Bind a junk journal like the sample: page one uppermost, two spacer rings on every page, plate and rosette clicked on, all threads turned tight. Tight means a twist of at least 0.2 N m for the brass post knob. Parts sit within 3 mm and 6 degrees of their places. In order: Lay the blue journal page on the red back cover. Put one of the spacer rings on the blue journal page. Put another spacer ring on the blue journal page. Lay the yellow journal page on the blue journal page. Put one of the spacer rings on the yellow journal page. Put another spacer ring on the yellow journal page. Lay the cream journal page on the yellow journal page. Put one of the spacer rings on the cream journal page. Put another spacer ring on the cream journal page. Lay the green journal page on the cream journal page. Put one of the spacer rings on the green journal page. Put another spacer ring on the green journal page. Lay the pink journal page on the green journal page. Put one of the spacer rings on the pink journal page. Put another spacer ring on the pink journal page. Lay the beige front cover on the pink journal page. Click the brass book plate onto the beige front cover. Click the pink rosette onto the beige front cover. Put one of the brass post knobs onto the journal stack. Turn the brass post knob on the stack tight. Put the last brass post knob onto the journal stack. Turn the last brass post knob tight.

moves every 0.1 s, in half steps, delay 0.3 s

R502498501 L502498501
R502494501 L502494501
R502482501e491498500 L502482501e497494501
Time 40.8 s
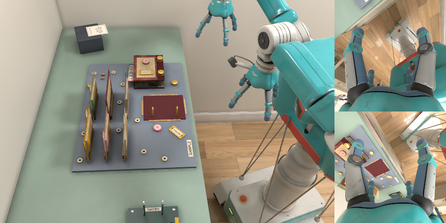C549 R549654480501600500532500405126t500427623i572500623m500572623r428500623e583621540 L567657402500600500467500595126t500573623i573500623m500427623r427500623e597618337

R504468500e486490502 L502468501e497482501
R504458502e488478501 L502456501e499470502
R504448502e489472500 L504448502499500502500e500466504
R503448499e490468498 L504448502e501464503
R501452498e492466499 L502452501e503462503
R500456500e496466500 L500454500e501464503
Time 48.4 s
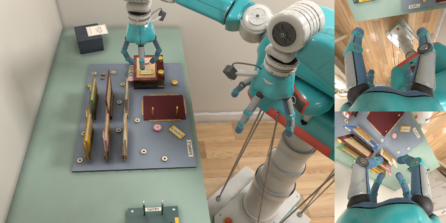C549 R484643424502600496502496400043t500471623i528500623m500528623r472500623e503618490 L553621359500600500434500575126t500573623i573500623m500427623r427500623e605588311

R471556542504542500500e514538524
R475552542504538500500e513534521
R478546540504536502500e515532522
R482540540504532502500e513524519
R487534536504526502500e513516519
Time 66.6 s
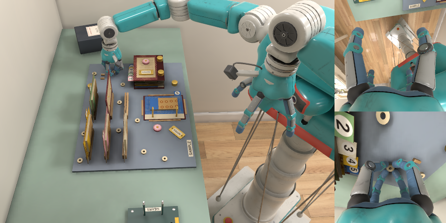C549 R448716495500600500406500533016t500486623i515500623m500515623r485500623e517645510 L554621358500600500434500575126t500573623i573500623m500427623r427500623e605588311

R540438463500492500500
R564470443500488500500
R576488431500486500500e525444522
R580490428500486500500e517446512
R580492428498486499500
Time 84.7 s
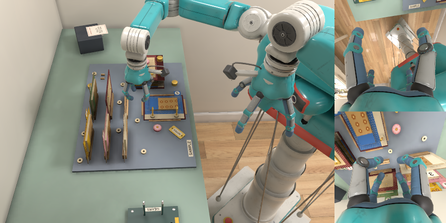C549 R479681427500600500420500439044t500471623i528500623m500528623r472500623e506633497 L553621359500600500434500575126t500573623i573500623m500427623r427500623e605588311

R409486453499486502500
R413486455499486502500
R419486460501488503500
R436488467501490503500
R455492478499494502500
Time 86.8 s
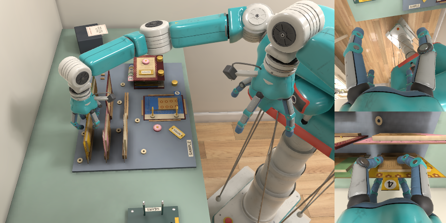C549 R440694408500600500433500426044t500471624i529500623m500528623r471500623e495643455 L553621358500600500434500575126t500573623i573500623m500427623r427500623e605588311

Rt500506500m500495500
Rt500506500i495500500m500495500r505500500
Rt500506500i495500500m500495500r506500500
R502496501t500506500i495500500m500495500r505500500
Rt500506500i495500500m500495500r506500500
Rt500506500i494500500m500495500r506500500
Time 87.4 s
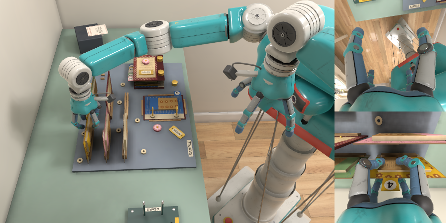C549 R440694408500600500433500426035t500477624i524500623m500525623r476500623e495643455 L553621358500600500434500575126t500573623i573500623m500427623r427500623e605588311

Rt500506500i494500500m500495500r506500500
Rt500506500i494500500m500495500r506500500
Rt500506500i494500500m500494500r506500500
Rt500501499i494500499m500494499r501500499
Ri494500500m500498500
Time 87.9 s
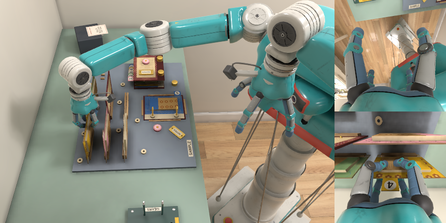C549 R440694408500600500433500426019t500485624i517500624m500518623r483500624e495643455 L553621358500600500434500575126t500573623i573500623m500427623r427500623e605588311

Rt500505498i496500498m500496498r506500498
Rt500509497i493500496m500492496r511500496
Rt500512495i488500493m500487493r516500493
Rt500512494i486500492m500485492r517500491
R502494501t500511494
R502474501i488500493r515500492
R502450501
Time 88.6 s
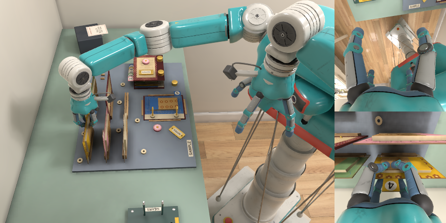C549 R440694408500600500433500426011t500489624i512500623m500514623r486500624e495643455 L553621358500600500434500575126t500573623i573500623m500427623r427500623e605588311

R502426501
R500408500
R500396500
R502390501
R505390502
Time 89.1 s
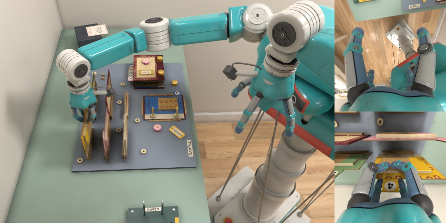C549 R440685408500600500433500426010t500490624i511500623m500513623r487500624e494640455 L553621358500600500434500575126t500573623i573500623m500427623r427500623e605588311

R510396507497504497500e499440497
R523428521491514490500e499460526
R537466536486522483500
R545498542482524481500
R547512542482526481500m499487493
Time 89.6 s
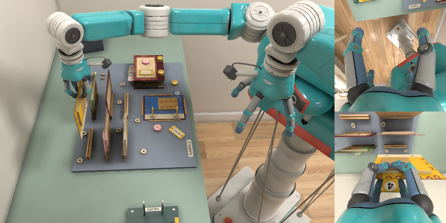C549 R441657409501600499432500427010t500490624i511500623m500513623r487500624e493625453 L553621358500600500434500575126t500573623i573500623m500427623r427500623e605588311

R547516542483526479500m499487493
R547516542483526479500m499486493
R544516543482526481500m499487493
R544518543482526481500m499487493
R547518542483526479500m498487493
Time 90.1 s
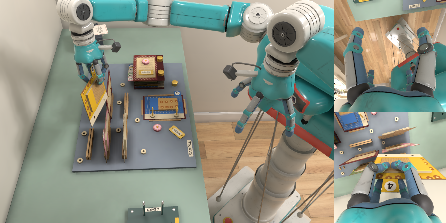C549 R452656418515597483418503443010t500490624i511500623m500513623r487500624e495629472 L553621358500600500434500575126t500573623i573500623m500427623r427500623e605588311

R547516542483526479500m498487493e542494584
R546516544482526481500m498487493e548484584
R546516544482526481500m498487493e554480581
R543516541484524482500m498487493e551480568
R539514537486522483500m498487493e550486559
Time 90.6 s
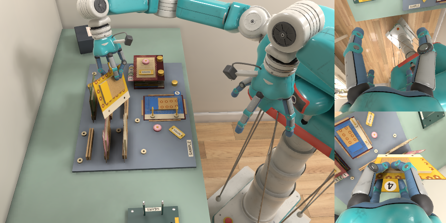C549 R465662429526589462408512464010t500490624i511500623m500513623r487500624e504632495 L553621358500600500434500575126t500573623i573500623m500427623r427500623e605588311

R539518535486522483500m498487493e550510555
R540520537484522482500m498487493e555536555
R545520542484524482500m498487493e558554552
R546518544485526480500m498487493e565556551
R548518545483526479500m498487493e574550550
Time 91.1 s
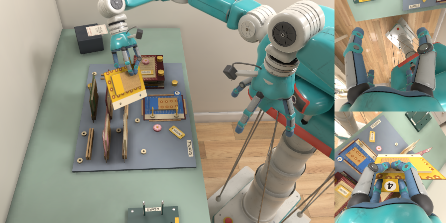C549 R477666438529577444404523482010t500490624i511500623m500513623r487500624e518629513 L553621358500600500434500575126t500573623i573500623m500427623r427500623e605588311

R549520543483526479500m498487493e578550545
R549518543484526482500m498487493
R549520543484526482500t499511494m498487493
R549520543482526481500t499511494m498487493
R550520541483526479500t499511494m498487493r516500492
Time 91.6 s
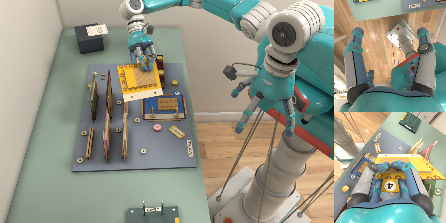C549 R489671448526562426408539500010t500490624i511500623m500513623r487500624e537643526 L553621359500600500434500575126t500573623i573500623m500427623r427500623e605588311

R550520541483524479500t499511494i489499494m498487493
R550520540482524481500t499511494m498487493
R547530536484524482500t499511494m498487493
R537552530487520485500t499511494m497487493e569526498
R524566519491512490500t499511494m497487493
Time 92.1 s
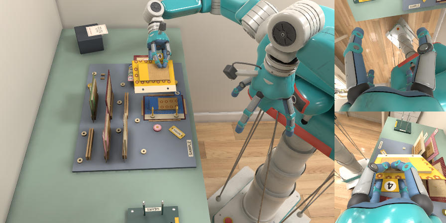C549 R501677459516545412418556514010t500490624i511500623m500513623r487500624e561654533 L553621359500600500434500575126t500573623i573500623m500427623r427500623e605588311

R511560509t499511494m497487493
R504542502t499511494m497487493
R502520501t499511494m497487493
Rt499511494m497487493
Rt499511494m497487493
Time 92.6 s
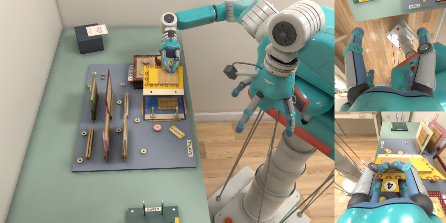C549 R509690465507534406428566519010t500490624i511500623m500513623r487500624e576661532 L553621359500600500434500575126t500573623i573500623m500427623r427500623e605588311

Rt499511494m497487493
R501498494t499511494m497487493
R501500478498500499500t499511494m497487493
R501502463496498498500t499511494m497487493r516499491
R502504455495498498500t499511494m497487493
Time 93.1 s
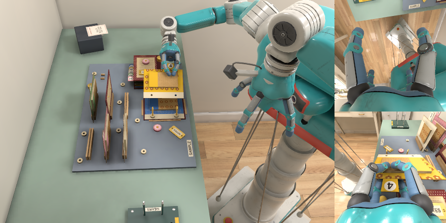C549 R509692465507535406428566519010t500490624i511500623m500513623r487500624e576662531 L553621359500600500434500575126t500573623i573500623m500427623r427500623e605588311

R503504458t499511494m497487493r516499491
R504508471499500497500t499511494m497487493r516499491
R503510484499500497500t499511494m497487493r516499491
R501512492t499511494m497487493r516499491
R502514496t499511494i490499494m497487493r516499491
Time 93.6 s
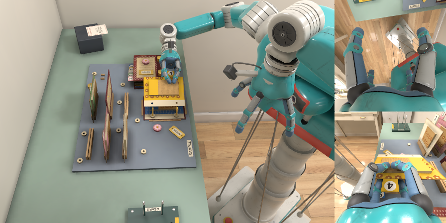C549 R510694455508532406428568516010t500490624i511500623m500513623r487500624e574666530 L553621359500600500434500575126t500573623i573500623m500427623r427500623e605588311

R501514498t499511494m497487493r516499491
R500512500t499511494m497487493r516499491
Rt499511494i490499495m497487493r516499491
Rt499511494i490499495m497487493r516499491
Rt499511494i490499495m497487493r516499491
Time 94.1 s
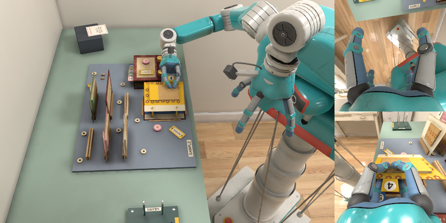C549 R510698453509531405429569516010t500490624i511500623m500513623r487500624e573668528 L553621359500600500434500575126t500573623i573500623m500427623r427500623e605588311

Rt499511494i490499495m497487493r516499491
R501500498502498501500t499509495i492499496m497489495r514499493
R502508496510498502500t499509496i493499497m497490496r513499494
R501516494517500501500t499508496i494499498m497491496r512499494
R501518494519500502500t499508496i495499498m497492496r511499494
R500512496514500502500t499507496m497492496r511499494
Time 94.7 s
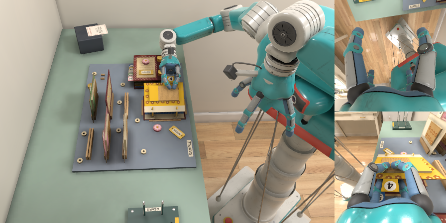C549 R510699453509533406429568517010t500490624i511500623m500513623r487500624e572668528 L553621359500600500434500575126t500573623i573500623m500427623r427500623e605588311

R501506498i495499498m497493497r511499495
Ri495499498m497493497r510499495
Rt499507497i496499498m497493497r510499495
Rt499507497i496499498m497493497r510499495
Rt500504498i497500499m498496498r506500497
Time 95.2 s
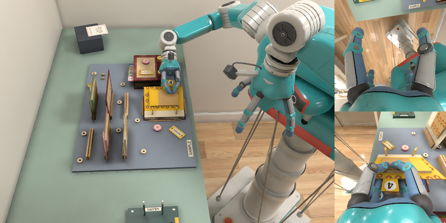C549 R510703452509543410428565524011t500489624i512500623m500513623r487500624e571666530 L553621359500600500434500575126t500573623i573500623m500427623r427500623e605588311

Rt500501500i499500500m500499500r501500500
Rt500499500i501500500m500501500r499500500
Rt500498500i503500500m500502500r498500500
Rt500496499i504500499m500504499r497500499
Rt500493499i507500499m500506499r494500499
Rt500484499i514500500m500515500r486500499
Rt500481499i518500500m500519500r482500499
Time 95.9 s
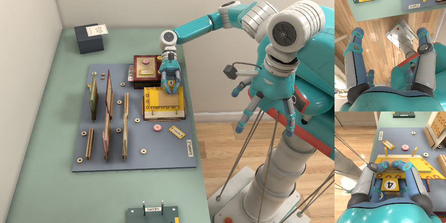C549 R510703452509543410428565524015t500487624i514500624m500515624r484500624e571666530 L553621359500600500434500575126t500573623i573500623m500427623r427500623e605588311

Rt500486500m500515500r485500500
Rt500493500r491500500
hold
Rr499500500
R500498500504500500500
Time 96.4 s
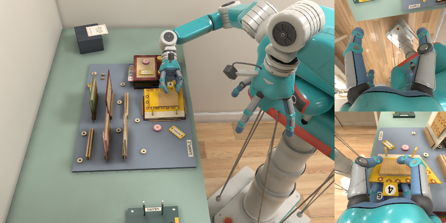C549 R510703452509543410428565524053t500467623i531500623m500534623r467500623e571666530 L553621359500600500434500575126t500573623i573500623m500427623r427500623e605588311

R500500500511500500500
R500500500517500501500
R502500501521502503500
R502502501524502504500
R500502500525500502500
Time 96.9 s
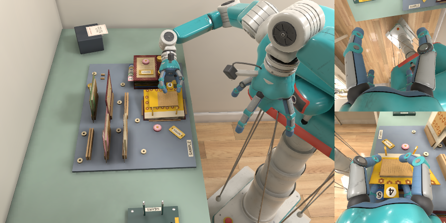C549 R510703452509547412428564527056t500466623i534500623m500536623r465500623e570664530 L553621359500600500434500575126t500573623i573500623m500427623r427500623e605588311

R500502500525500502500
R499502502523502503500
R499502502523502503500
R500502500525500502500e466452507
R502502501525500502500
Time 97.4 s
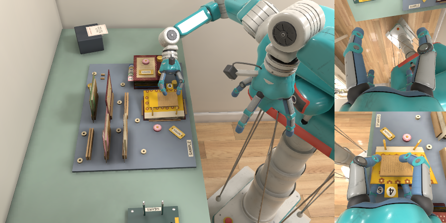C549 R510705452507565424427555540056t500466623i534500623m500536623r465500623e565655534 L553621359500600500434500575126t500573623i573500623m500427623r427500623e605588311

R500502500524500504500
R499502502523502503500
R501502507523500502500
R501502513523500502500
R500500515525500502500
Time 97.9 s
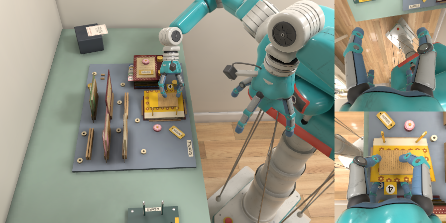C549 R510707453504580440426542552056t500466623i534500623m500536623r465500623e557643535 L553621359500600500434500575126t500573623i573500623m500427623r427500623e605588311

R499500517523500502500e481488494
R498498514520500500500e487502494
R500498511514500502500m500498500e495504498
R500498504508500501500r501500500e495502498
Re496502498
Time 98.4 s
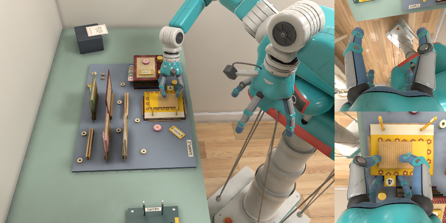C549 R510708457502591460425529560056t500466623i534500623m500536623r465500623e550636534 L553621359500600500434500575126t500573623i573500623m500427623r427500623e605588311

hold
R501498503
hold
R502490501t500507500i494500500m500494500r506500500
R502468501t500512500i488500500m500488500r512500500
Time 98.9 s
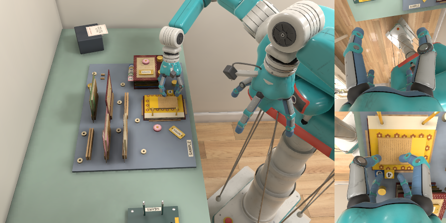C549 R510708458502594466425524562055t500466623i534500623m500534623r466500623e549637533 L553621359500600500434500575126t500573623i573500623m500427623r427500623e605588311

R495448507t500511500m500488500r512500500e517508505
R478434521503502499500t500507497i490500497m500490497r510500497e516522503
R457438538505504498500t500502500i499500500m500499500r502500500e507528499
R438458556509504500500t500506498i493500497m500493497r507500497
R427478566511504500500t500515494i480500491m500480491r520500491
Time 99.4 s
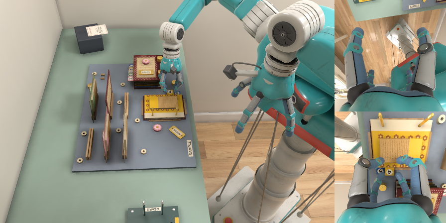C549 R509702459502594466425524562036t500476623i525500623m500525623r475500623e551637534 L553621358500600500434500575126t500573623i573500623m500427623r427500623e605588311

R426484570512504499500t500500501i501500501m500501501r499500501
R424484569512506499500i505500503m500505503r494500503
R424482569511506500500
R423484571513504501500t500496501r495500502
R424484569513504501500
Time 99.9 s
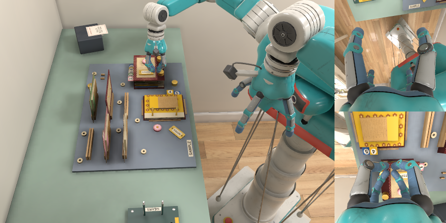C549 R493693474501597474428519566010t500488619i511500618m500511618r489500618e549638533 L553621359500600500434500575126t500573623i573500623m500427623r427500623e605588311

R424484569513504499500e455468478
R424484569513504501500e450468474
R422486568513506501500e449466467
R425486567511506500500e445468461
R428486564511504500500e445480456
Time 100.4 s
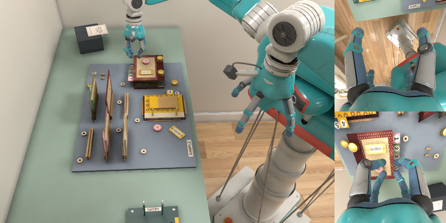C549 R472689493501599484431512571029t500479623i521500623m500521623r479500623e539632528 L553621359500600500434500575126t500573623i573500623m500427623r427500623e605588311

R438484556511504500500e449494458
R449490547509504500500
R456492540506502501500
R461494533506502501500
R472494525506502501500
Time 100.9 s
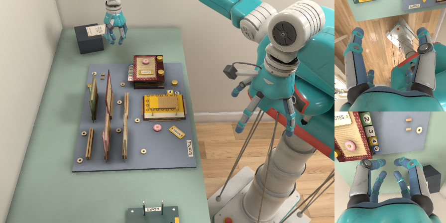C549 R452686510501600495434504575029t500479623i521500623m500521623r479500623e524626518 L553621359500600500434500575126t500573623i573500623m500427623r427500623e605588311

R486496511
hold
hold
hold
B500500503
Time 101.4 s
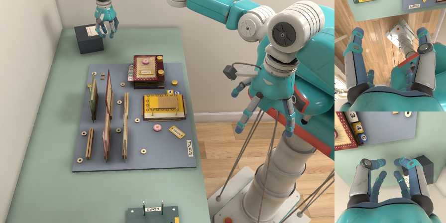C549 R443684519500600500435501576029t500479623i521500623m500521623r479500623e515631509 L553621358500600500434500575126t500573623i573500623m500427623r427500623e605588311

B500500516
B500500534
R500496496 L503498499 B500501547
R498498495 B500502546
B500503536
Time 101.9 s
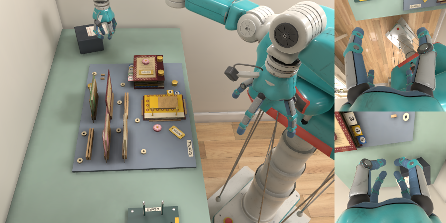C549 R440684514500600500433500575029t500479623i521500623m500521623r479500623e513631508 L555621357500600500432500573126t500573623i573500623m500427623r427500623e606588311

hold
R502498505 L500496504
R504496506
hold
hold
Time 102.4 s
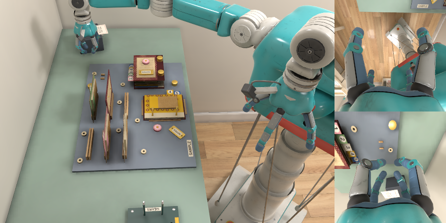C549 R428684492500600500425500567029t500479623i521500623m500521623r479500623e501631493 L560621349500600500424500565126t500573623i573500623m500427623r427500623e618588310

hold
hold
R502500501 B500500500
R502518501
R500540500
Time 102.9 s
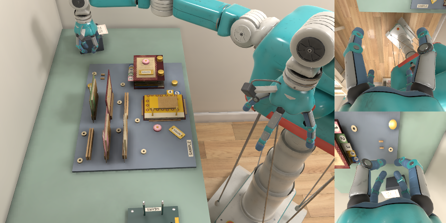C549 R428684492500600500425500567029t500479623i521500623m500521623r479500623e501631494 L560621350500600500424500565126t500573623i573500623m500427623r427500623e618588310

R501560503
R501568503
R501560503
R500542500
R500520500
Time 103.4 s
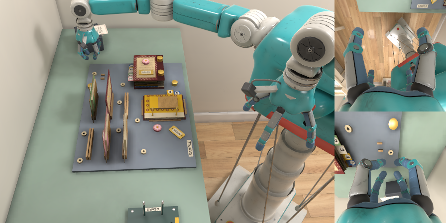C549 R428694493500600500425500566029t500479623i521500623m500521623r479500623e501635493 L560621350500600500424500565126t500573623i573500623m500427623r427500623e618588310

R502504501
R502498501
hold
R500500500
R500520500
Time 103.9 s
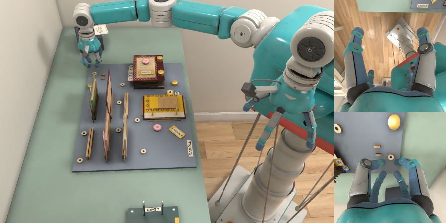C549 R428702493500600500425500566029t500479623i521500623m500521623r479500623e500641491 L560621350500600500424500565126t500573623i573500623m500427623r427500623e618588310

R498540499
R498552499
R500552500502500501500
R502540501
R502526501
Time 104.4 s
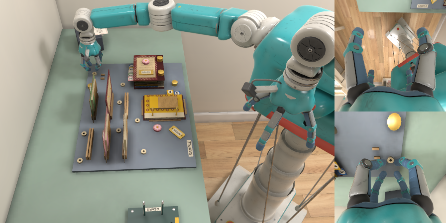C549 R428708492500600499425500566029t500479623i521500623m500521623r479500623e500643490 L560621350500600500424500565126t500573623i573500623m500427623r427500623e618588310

R502512501
hold
hold
Rt500503501i497500501m500497501r503500501
Rt500504500m500496500r504500500
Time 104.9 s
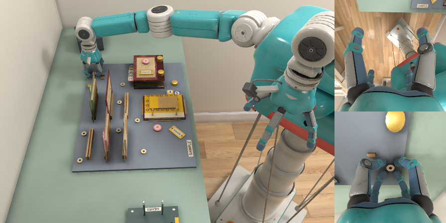C549 R428715492499600500425499567029t500479623i521500623m500521623r479500623e499648486 L560621350500600500424500565126t500573623i573500623m500427623r427500623e618588310

Rt500505500i496500500r505500500
Rt500506500i495500500m500495500r505500500
Rt500505500i495500500m500495500r505500500
Rt500505500i495500500r505500500
Rt500505500i495500500m500495500r505500500
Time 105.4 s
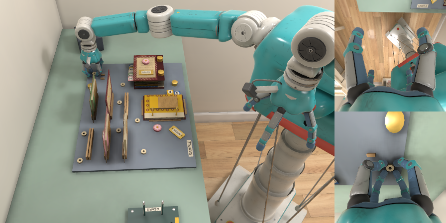C549 R427715492499600500425499567021t500483623i518500623m500518623r483500623e499648486 L560621350500600500424500565126t500573623i573500623m500427623r427500623e618588310

Rt500501499i499500499m500499499r501500499
Rt500501499i498500499m500498499r502500499
hold
hold
hold
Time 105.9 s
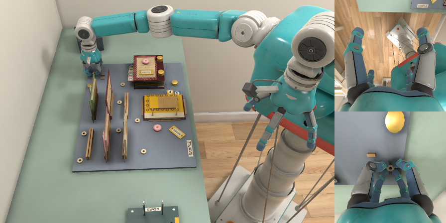C549 R427715492499600500425499567015t500486624i515500623m500515623r486500623e499648486 L560621350500600500424500565126t500573623i573500623m500427623r427500623e618588310

R501488503
R501464503
R499428502
R502406501
R500394500
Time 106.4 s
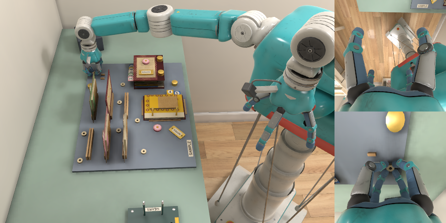C549 R427712492500600500425500566016t500486623i515500623m500515623r485500623e499647488 L560621350500600500424500565126t500573623i573500623m500427623r427500623e618588310

R501392498
R510394493498498499500
R521402483498494499500e518434530 Le500500500
R534438473500492500500e528442536
R544478465500490500500e535456539
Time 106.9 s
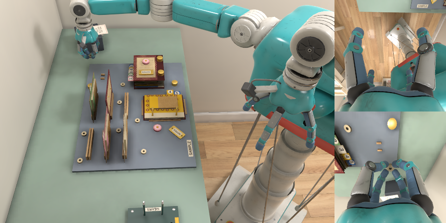C549 R428689492500600500425499566016t500486623i515500623m500515623r485500623e500635493 L560621350500600500424500565126t500573623i573500623m500427623r427500623e618588310

R550498461500490500500e535472539
R559504450500486500500
R571508442500484500500
R579514439498482499500
R579514434498482499500
